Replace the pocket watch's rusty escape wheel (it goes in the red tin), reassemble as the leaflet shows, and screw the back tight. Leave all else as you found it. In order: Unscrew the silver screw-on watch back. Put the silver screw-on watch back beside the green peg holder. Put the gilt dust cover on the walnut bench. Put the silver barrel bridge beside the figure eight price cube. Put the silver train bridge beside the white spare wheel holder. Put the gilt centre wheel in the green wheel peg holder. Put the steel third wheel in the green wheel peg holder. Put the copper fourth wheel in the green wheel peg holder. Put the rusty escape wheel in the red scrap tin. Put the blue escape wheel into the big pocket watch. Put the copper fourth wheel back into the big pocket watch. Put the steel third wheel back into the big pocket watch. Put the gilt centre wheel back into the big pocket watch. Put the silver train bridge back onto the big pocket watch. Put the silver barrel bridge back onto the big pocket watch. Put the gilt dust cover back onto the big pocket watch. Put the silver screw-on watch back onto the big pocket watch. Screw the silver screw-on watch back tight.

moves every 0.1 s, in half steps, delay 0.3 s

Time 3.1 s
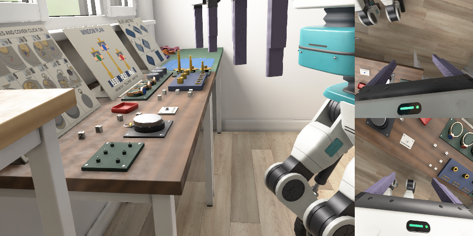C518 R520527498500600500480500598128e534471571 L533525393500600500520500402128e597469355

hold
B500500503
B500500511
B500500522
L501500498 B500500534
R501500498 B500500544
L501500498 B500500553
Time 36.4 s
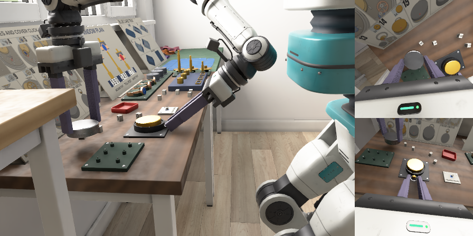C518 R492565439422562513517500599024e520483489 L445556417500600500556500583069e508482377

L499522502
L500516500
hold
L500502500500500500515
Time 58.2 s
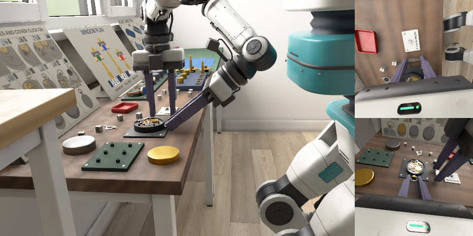C518 R492565439422562513517500599024e520484489 L487566461500600500599500483045e508485391

L501504498500500500507
hold
hold
L503504499
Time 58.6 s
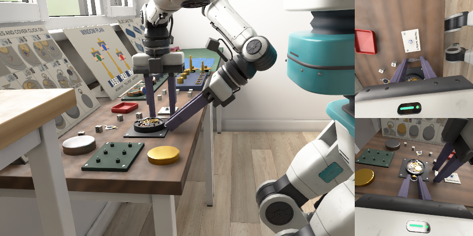C518 R492565439422562513517500599024e520484489 L487568462500600500599500483045e508486391

hold
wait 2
L499482497
L499462494504498501500
L493448486516496498500
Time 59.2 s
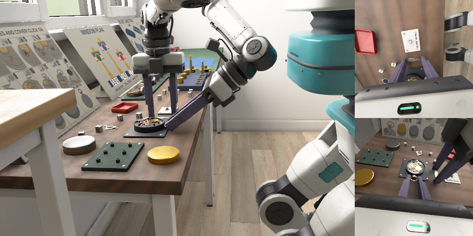C518 R492565439422562513517500599024e520484489 L487568462500600500599500483052e508486391

L490450476524494497476
L485462468529492496500
L485476465534492496500
L484488463535492495500
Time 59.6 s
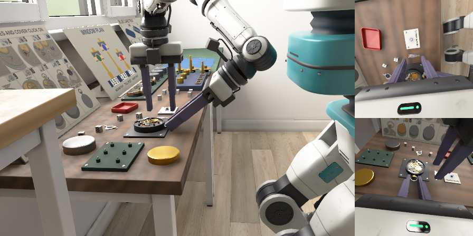C518 R492565439422562513517500599024e520484489 L486559459501600507599501485052e507483385

L485494461535492495500e528522408
L486498464533492494500e534526414
L486498467532492492500
L489504471528494495500
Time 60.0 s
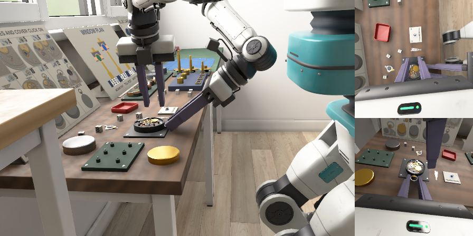C518 R492565439422562513517500599024e520484489 L482555452503595532600500491028e510485364

L490512476522494496500
L495518487
L498520496504500498500
hold
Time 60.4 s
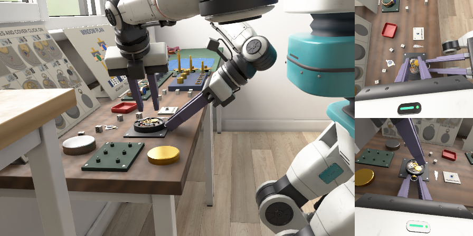C518 R492565439423562513517500599024e520484490 L479555445505585552600497496028e517492348

L500504500
hold
hold
hold
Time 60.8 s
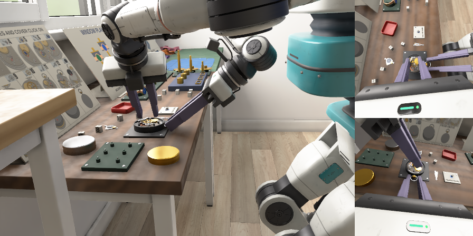C518 R492565439422562513517500599024e520484490 L479558444506583556600495497028e519495345

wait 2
L501508498e503498499
L502512497e503498499
L499512497
L499512497
L500506500
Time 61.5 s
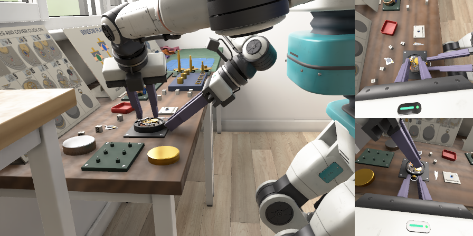C518 R492564439422562513517500599024e520484489 L479559443506583555600495497028e519495345

hold
hold
L500500500500500500492
hold
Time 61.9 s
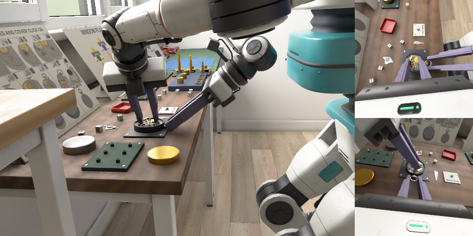C518 R492565439422562513517500599024e520483489 L479561443506583555600495497028e519496345

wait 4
L500496500
L499490502
L499486502
L499488502
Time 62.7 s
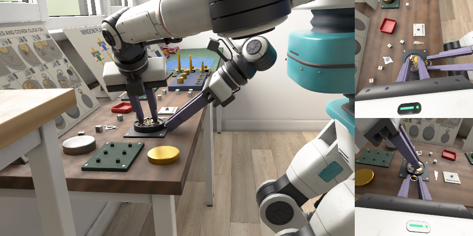C518 R492565439422562513517500599024e520483489 L479561443506583555600495497023e519496345

L500492500
hold
hold
hold
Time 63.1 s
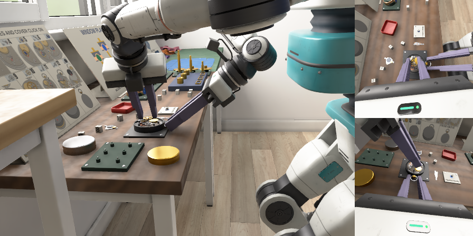C518 R492565439422562513517500599024e520483489 L479559443506583555600495497023e519495345

L497484493500496500500
L493470486499492502500
L485476475496482502500
L479492464496474499500
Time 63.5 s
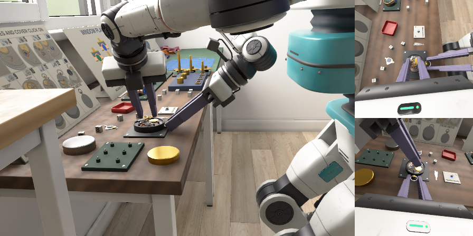C518 R492565439422562513517500599024e520483489 L479558443506583555600495497023e519494345

L475498459497470501500
L473500455496468502500
L474500456496468502500
L474500456498468503500
